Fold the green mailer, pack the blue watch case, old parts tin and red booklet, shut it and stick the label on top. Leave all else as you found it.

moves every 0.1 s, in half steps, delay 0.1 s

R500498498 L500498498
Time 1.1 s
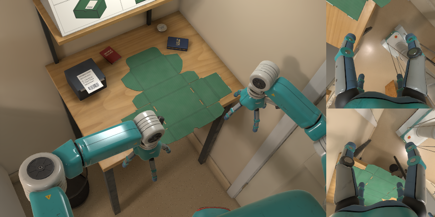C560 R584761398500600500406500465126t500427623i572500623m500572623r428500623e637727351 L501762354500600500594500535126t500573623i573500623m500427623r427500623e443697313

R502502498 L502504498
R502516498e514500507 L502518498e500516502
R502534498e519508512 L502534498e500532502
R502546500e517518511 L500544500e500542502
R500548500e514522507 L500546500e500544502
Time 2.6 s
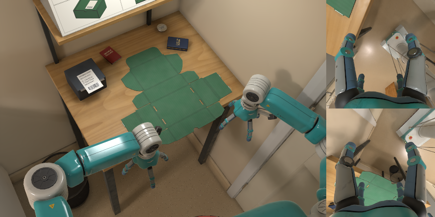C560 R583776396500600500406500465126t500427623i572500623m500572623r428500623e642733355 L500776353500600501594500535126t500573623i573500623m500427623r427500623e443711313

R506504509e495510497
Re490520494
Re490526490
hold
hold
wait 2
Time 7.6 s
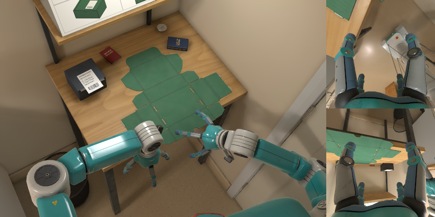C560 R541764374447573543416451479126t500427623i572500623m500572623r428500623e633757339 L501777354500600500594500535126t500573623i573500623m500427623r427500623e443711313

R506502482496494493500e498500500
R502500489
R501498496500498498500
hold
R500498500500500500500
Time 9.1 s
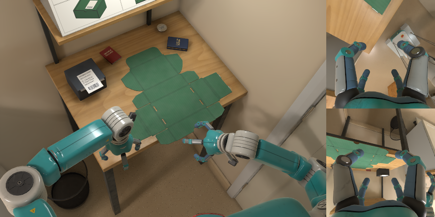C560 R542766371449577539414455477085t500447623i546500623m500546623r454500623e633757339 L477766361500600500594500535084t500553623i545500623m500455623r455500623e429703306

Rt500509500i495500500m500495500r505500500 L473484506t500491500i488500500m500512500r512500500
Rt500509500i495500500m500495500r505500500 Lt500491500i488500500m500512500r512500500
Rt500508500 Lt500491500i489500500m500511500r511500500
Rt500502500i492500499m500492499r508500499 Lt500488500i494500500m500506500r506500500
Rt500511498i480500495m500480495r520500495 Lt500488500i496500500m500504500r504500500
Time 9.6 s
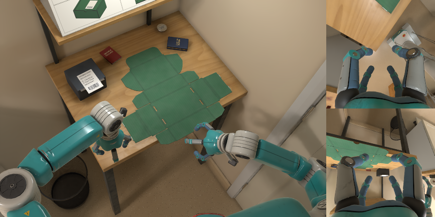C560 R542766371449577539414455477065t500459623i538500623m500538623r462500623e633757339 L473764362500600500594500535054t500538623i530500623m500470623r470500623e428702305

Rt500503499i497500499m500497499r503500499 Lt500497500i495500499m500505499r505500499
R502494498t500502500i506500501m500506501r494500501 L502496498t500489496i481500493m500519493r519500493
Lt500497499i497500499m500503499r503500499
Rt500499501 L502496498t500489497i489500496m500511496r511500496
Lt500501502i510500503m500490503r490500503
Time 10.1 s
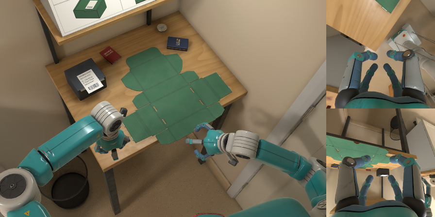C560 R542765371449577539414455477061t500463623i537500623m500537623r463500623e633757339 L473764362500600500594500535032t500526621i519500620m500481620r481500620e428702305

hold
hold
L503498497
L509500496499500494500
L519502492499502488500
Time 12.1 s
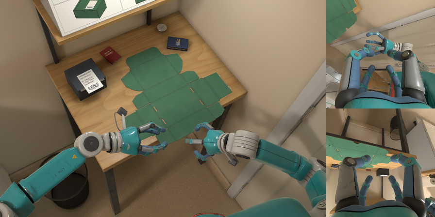C560 R542765371449577539414455477062t500462623i538500623m500538623r462500623e633757339 L509733362592520534499415552043t500528623i528500623m500472623r472500623e415718287

L451452554468440442500e490534465
L444474560451440437500e498538474
L441498565435442429500
L445520566420446420500
L450544561410448412500e521544501
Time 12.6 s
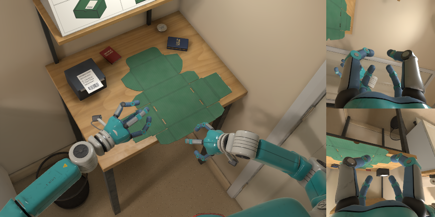C560 R542765371449577539414455477062t500462623i538500623m500538623r462500623e633757339 L494729380565500576427472563043t500528623i528500623m500472623r472500623e415727281

L459568546405450409500e527550502
L467588528401452408500e529548502
L478600511399454408500e529544502
L490608494398454414500e530540505
L500602482401454426500e529530512
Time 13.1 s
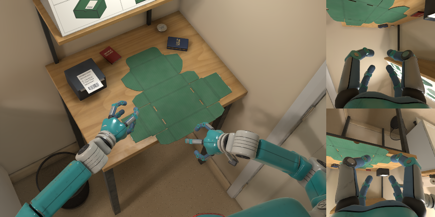C560 R542765371449577539414455477062t500462623i538500623m500538623r462500623e633757339 L486754387541536584434575500043t500528623i528500623m500472623r472500623e422739282

L499586476407454443500
L494562473418458463500
L486538474428462481500
L482522475437466492500
L480510474444468498500
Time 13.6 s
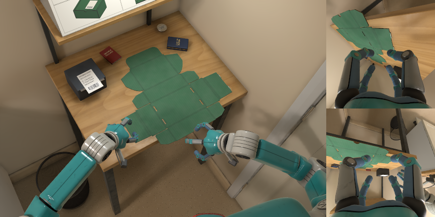C560 R542765371449577539414455477062t500462623i538500623m500538623r462500623e633757339 L482772379529581552476558423043t500528623i528500623m500472623r472500623e428738289

L479502472447470502500
L481494470452472505500
L482488467456474506500
L484484467461476507500
L486480466465478508500
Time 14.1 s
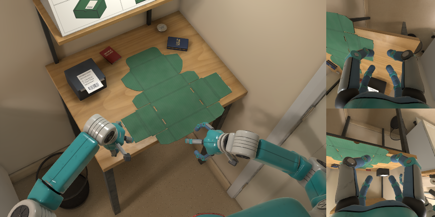C560 R542765371449577539414455477062t500462623i538500623m500538623r462500623e633757339 L477770370515597520496521402043t500528623i528500623m500472623r472500623e430731297

L489480470469482509500
L490480474473484508500
L490480476477486507500
L493480479481488506500
L496484482485492506500
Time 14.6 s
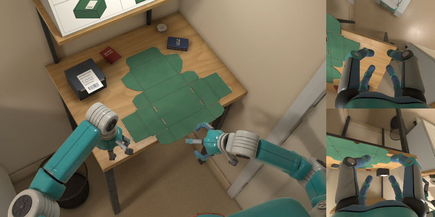C560 R542765371449577539414455477062t500462623i538500623m500538623r462500623e633757339 L474766364508600501508500400043t500528623i528500623m500472623r472500623e432726302

L497488486489494505500
L498490492
L499494496498498500500
L500496498
hold
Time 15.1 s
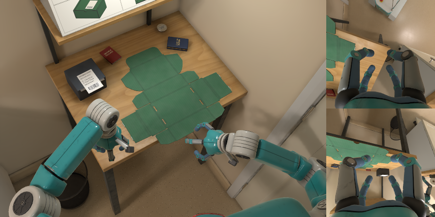C560 R542765371449577539414455477062t500462623i538500623m500538623r462500623e633757339 L473764362506600496512495401043t500528623i528500623m500472623r472500623e433725303

hold
B501500503
B506500512
B512500527
R496498501 L498500500 B517501541
B521502552
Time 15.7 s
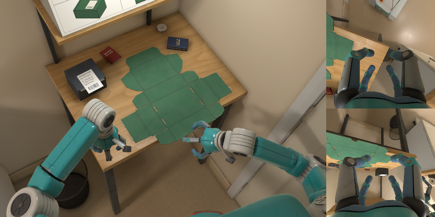C560 R536765374447576537415454473062t500462623i538500623m500538623r462500623e626757350 L468764361506600496517495401043t500528623i528500623m500472623r472500623e429725299

L498498498 B526504559
B530506562
B533508561
B534509557
R500498500 B532511553
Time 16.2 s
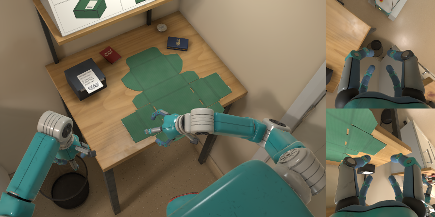C560 R500765382439577521426455451062t500462623i538500623m500538623r462500623e592757385 L437764351507600498543495410043t500528623i528500623m500472623r472500623e417725280

B530513548
B528516540
B525517532
B521519522
B516520509
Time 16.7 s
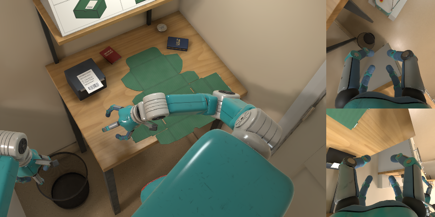C560 R467765382436577506439455435062t500462623i538500623m500538623r462500623e559757405 L414764338507600500563495422043t500528623i528500623m500472623r472500623e411725265

L504496499 B510522496
R506496499 B506522486
L506494499 B504522484
B504521479
R502498500 B504521472
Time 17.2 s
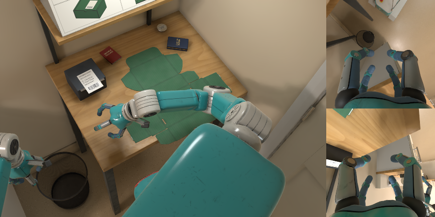C560 R467765384436577507439455435062t500462623i538500623m500538623r462500623e561757405 L413764341507600500562495422043t500528623i528500623m500472623r472500623e409725270

B503520462
L504496501 B503519454
B503517450
B503516441
L500498502 B503514434
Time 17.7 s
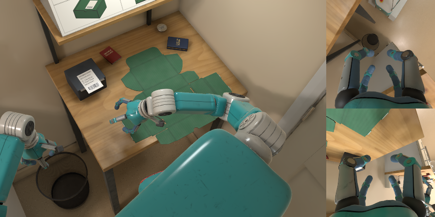C560 R482765392438577517429455447062t500462623i538500623m500538623r462500623e581757395 L422764358507600498548495412043t500528623i528500623m500472623r472500623e406725290

R504496499 B504512430
R502498500500502500500 B504510425
L500500500 B504508418
B504506416
L502498500 B503503419
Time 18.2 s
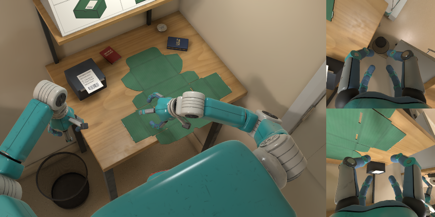C560 R509765398445577534417455468062t500462623i538500623m500538623r462500623e605757374 L442764382506600497523495403043t500528623i528500623m500472623r472500623e409725322

B502501422
B502498425
R502498500 B501496431
B501493437
R500496500 B502491445
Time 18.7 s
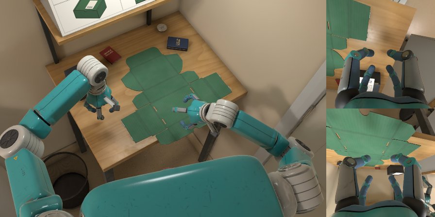C560 R537765398456577547411455492062t500462623i538500623m500538623r462500623e622757350 L468764400505600495495495400043t500528623i528500623m500472623r472500623e419725351

B501489452
B500488463
L497496497 B500486470
R499496496 B501485478
B502484488
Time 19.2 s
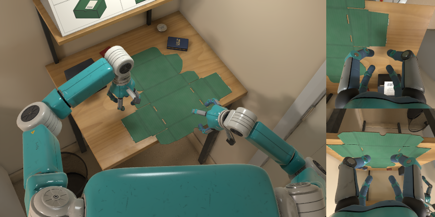C560 R551765395464577553411455505062t500462623i538500623m500538623r462500623e628757337 L482764407504600494481495402043t500528623i528500623m500472623r472500623e426725364

R498498500500498500500 L498498498
hold
L499496496
hold
hold
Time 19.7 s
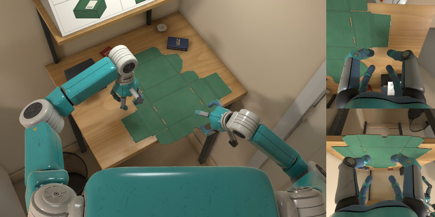C560 R552765394464577553411455505062t500462623i538500623m500538623r462500623e628757336 L484764408504600494480495402043t500528623i528500623m500472623r472500623e426725365

hold
hold
R528518498 L500530502500502500500 B500500500
R557538499 L502566508500504500500
R569544497500502500500 L504578507
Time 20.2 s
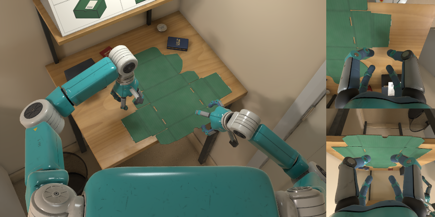C560 R556768394464577553411455506062t500462623i538500623m500538623r462500623e633757330 L484769408504600494478495402043t500528623i528500623m500472623r472500623e428728363

R567544499 L500572510500504502500
R566548501 L498546509
R563544498
R540524497 L502496498
hold
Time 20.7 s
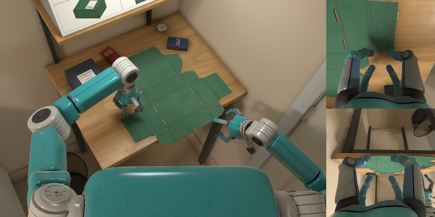C560 R573780394465577553411455507062t500462623i538500623m500538623r462500623e644754317 L484782411503600494476495403043t500528623i528500623m500472623r472500623e430732363

hold
hold
L500526498
L500554498
L500554498
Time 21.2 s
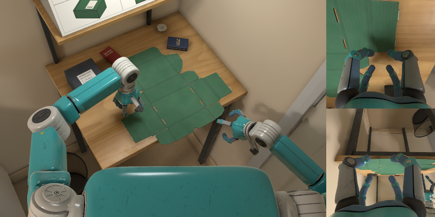C560 R574781395465577554411455506062t500462623i538500623m500538623r462500623e644754317 L484786411503600494476495403043t500528623i528500623m500472623r472500623e431734362

L500534500
L500516498
L500506498
R502500500500502500500
hold
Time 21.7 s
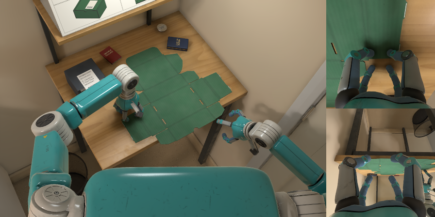C560 R574780395465577554411455506062t500462623i538500623m500538623r462500623e644754317 L484791411503600494476495403043t500528623i528500623m500472623r472500623e432735361

hold
Li500500501m500500501
L500508498
L500510498r500500501
L500512498i501500501
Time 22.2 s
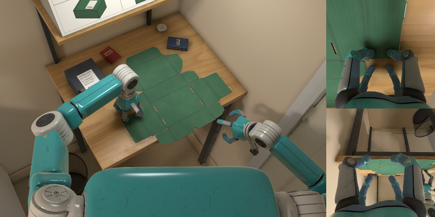C560 R574781395465577554411455507062t500462623i538500623m500538623r462500623e644754317 L484791411504600494476495403042t500528623i528500623m500472623r472500623e432736361

L501512496t500499500
L504514489
L510512481
L518512469m500499500
R500496498 L522512460i503500502
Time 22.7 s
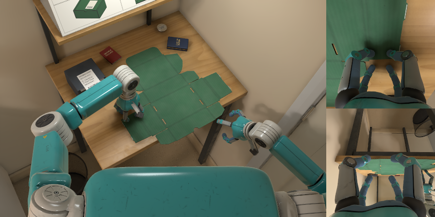C560 R574781395465577554411455507062t500462623i538500623m500538623r462500623e644754317 L485791410503600495477496403040t500527623i526500622m500473623r472500623e431737361

L525510455498500498500t500502501i504500502
L526510453i505500502
R500498500 L528510453
L528510451t500503501i506500502
L528510451i506500502
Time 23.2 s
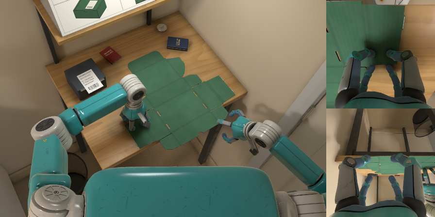C560 R574781395465577554411455507062t500462623i538500623m500538623r462500623e644754317 L492791399504600495477496403042t500526623i525500623m500471623r472500623e431740358

L527510455i507500502
L518510469t500503501r500500499
L507510484i508500502m500501500r500500499
hold
Lt500504501r500500501
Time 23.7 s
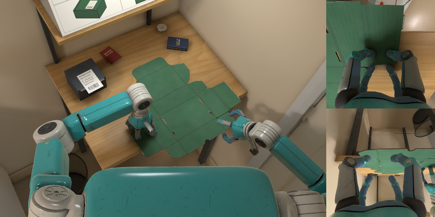C560 R574781395465577554411455507062t500462623i538500623m500538623r462500623e644754317 L496792393504600495477496403042t500527623i526500623m500471623r472500622e432742357

Li508500502m500502500r500500501
Li509500502
R497496497 L501506494t500508501i513500501m500498500r496500500
R486494485500498500500 L503486497t500513501i517500501m500494500r491500500
R474490469 L510466506500500502500t500513500i517500501m500493500r490500500
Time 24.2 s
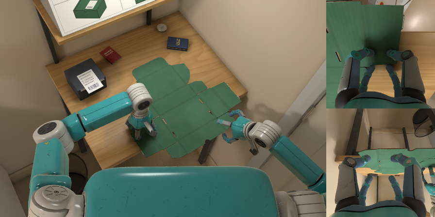C560 R573780394465577554411455507062t500462623i538500623m500538623r462500623e644754317 L496791393504600494477495403047t500531623i531500623m500470623r471500623e432742357

R469486462500498500500 L533466529503498503500t500504500i506500500m500495500r495500500
R469486464 L558480546505496505500t500498499i496500499m500498500r499500500
R483492477 L572490553507496505500t500495500i493500499
L571496551507496505500r501500500
L556504540507496505500i497500500
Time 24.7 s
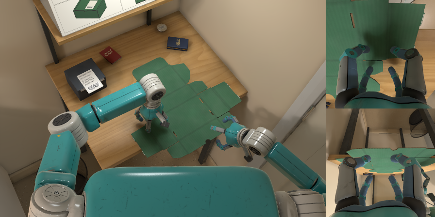C560 R567778387464577553411455506062t500462623i538500623m500538623r462500623e642757316 L509786403500600498479498402058t500536623i537500623m500465623r464500623e450735364

L539514526
L520522514
L507524505502500502500
L500516498
hold
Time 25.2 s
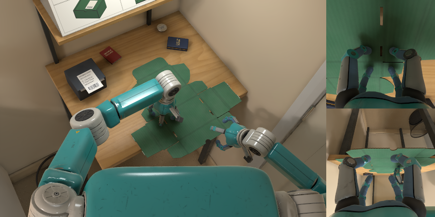C560 R567778387464577553411455506062t500462623i538500623m500538623r462500623e642757316 L516791408498600501481501402057t500535623i535500623m500465623r465500623e459734364

hold
hold
hold
L498506498
L498512498
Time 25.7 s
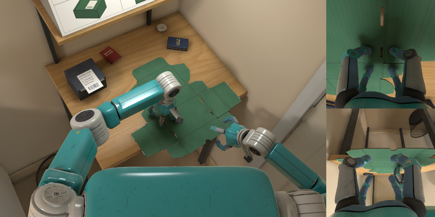C560 R567778387464577553411455506062t500462623i538500623m500538623r462500623e642756316 L516791408499600501481501402057t500535623i535500623m500465623r465500623e459734364

L498518498
L498522498t500501500
L498524498i501500501
L498526498
hold
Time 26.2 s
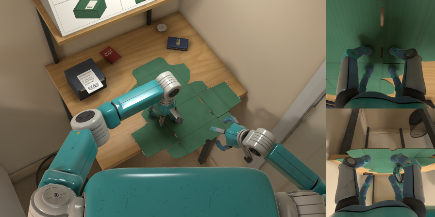C560 R567778386464577553411455506062t500462623i538500623m500538623r462500623e642756316 L516791408499600501480501402057t500535623i535500622m500465623r465500623e459734364

Li501500502
hold
hold
R499524506500498500500 L495528497
R498550511
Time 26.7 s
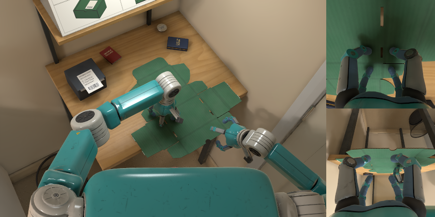C560 R567778386464577553411455505062t500462623i538500623m500538623r462500623e641757315 L516791408499600501480501402057t500535623i535500622m500465623r464500623e459734364

R498562511 Li502500503r501500501
R497558513
R489544523
R479526535e469518517 Lm500500501
R476500540e470514531
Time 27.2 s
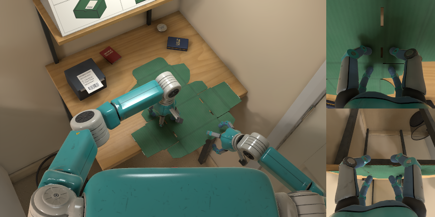C560 R564793391464577553411455505062t500462623i538500623m500538623r462500623e636761315 L517791408499600502480501402057t500535623i534500623m500465623r464500623e459734364

R477474536 Li503500503
R483456526 Lt500501501
R485442524 Lr502500500
R480440529t500504499 L495530497t500500501
R475446536i494500499m500495499r505500499 Li505500502
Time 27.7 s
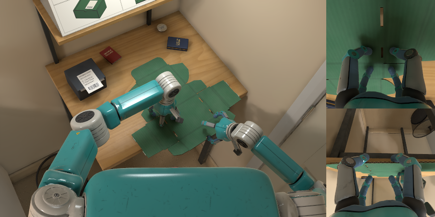C560 R560784398464577553411455505066t500459624i539500623m500538623r462500623e633760326 L517791409500600502481502402057t500535623i534500623m500465623r464500623e459734364

R469462544t500507498i485500496m500488497r512500497
R464476551t500510498i479500495m500483496r517500496
R465492553t500508499i484500497m500490498r510500498 Li506500502m500499500r502500500
R470504550t500497501i502500501m500510502r490500502
R479512535i509500502
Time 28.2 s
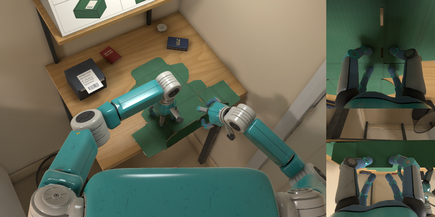C560 R552779409464577553411455505042t500469622i529500621m500524620r476500620e624758338 L517791409500600501481501402057t500535623i534500623m500465623r464500623e459734364

R487512523t500494501i511500502 Li507500503r503500500
Ri509500502
R497504505i508500501
Ri508500501 Li508500502
Ri508500501
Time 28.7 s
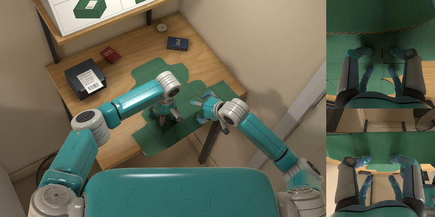C560 R550780413464577553411455505062t500462623i537500623m500538623r462500623e622758339 L517791409499600501481501402057t500535623i534500623m500465623r464500623e459734364

R500500502
Ri507500501 Li509500502
Lt500499501i509500503
Ri504500501
R500500502i503500501 Li510500503
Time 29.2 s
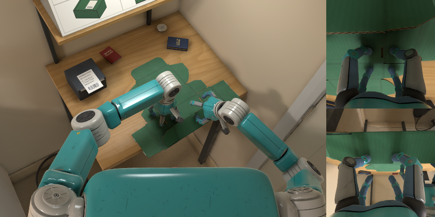C560 R550780413464577553411455505062t500462623i541500623m500538623r462500623e623758339 L517791409499600501481501402057t500535623i534500623m500465623r465500623e459734364

Ri502500501 Lm500498500r503500500
hold
Ri501500500 Lt500499500
Rt500498500m500502500r498500500 Lt500498500i508500502m500499500r503500500
Rt500496500i505500500m500505500r495500500 L492506494t500494500i497500501m500504500r506500500
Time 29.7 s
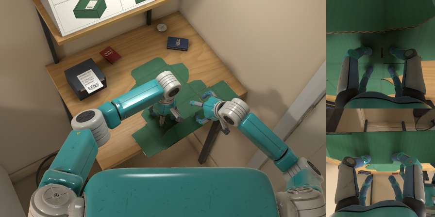C560 R550780412464577553411455505062t500462623i541500623m500538623r462500623e623758339 L517791409499600501481501402057t500535623i534500623m500464623r466500623e459734364

Rt500496500m500504500r496500500 L488468492i496500501r505500500
R507482494 L484434493503496497500t500494500i495500500m500505500r505500500
R518452480500496498500 L480416494506490488500t500496500i494500499m500504500r504500500
R515446476490496492500 L476432495506482482500m500504500
R499464488478498484500 L475454498509478477500i499500500m500502500r501500500
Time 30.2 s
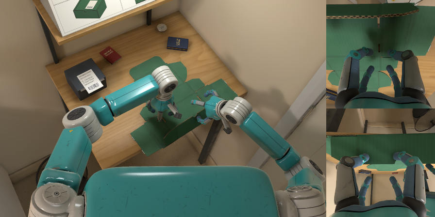C560 R552774410464578551410456504070t500458623i546500624m500541623r459500623e625755341 L513778407504600503486504401044t500528623i529500623m500470623r472500623e449733365

R485484497471498480500i497500500 L473470500510476473500t500487495i483500493m500516494r517500493
R480494501470500478500 L473478500510476471500t500499500i499500500m500502500r501500500
R480496501470500478500 L477480499508476473500
R480498501470500478500 L477482499508476473500t500506502m500495503r492500503
R478502503470500478500 L475484499510474473500
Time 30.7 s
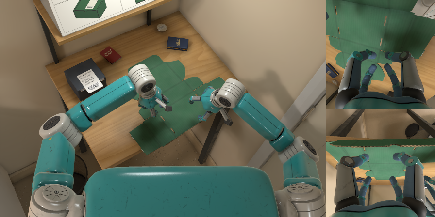C560 R549771409480594528404476512070t500458623i543500624m500542623r458500623e614746357 L507771408527595515510513401036t500525623i525500622m500475622r476500622e433741359

R476504501470500478500e449458548 L475484499510474473500
R478514501470500478500e455452545 L477484499510476473500t500501500
R482532502473500480500e459458536 L477484499510476473500
R489552498481500488500e471484517 L477484499508476473500
R499566496 L477484499508476473500e468528458
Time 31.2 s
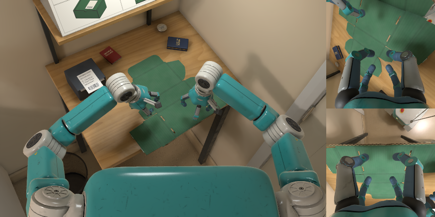C560 R543779409500600501401500516070t500458623i543500624m500542623r458500623e602737367 L500767408546583533539514409040t500527623i527500623m500473623r473500623e423749348

R508562488498500498500 L479484499510476473500e471528453
R512544481500500500500 L479484497510476473500
R509524484 L477486497510476473500
R505516495 L477486499510476473500
R498508502 L479484499510476473500
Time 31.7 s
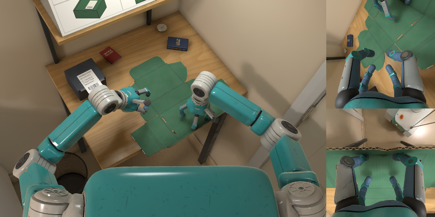C560 R545790407500600500401500516070t500458623i543500624m500542623r458500623e604742364 L495763409555567549560510420040t500527623i527500623m500473623r473500623e417758335

L479484499510476473500
L479486499510474473500
L479486499510474473500
L479484499510476473500
L477484499510476473500
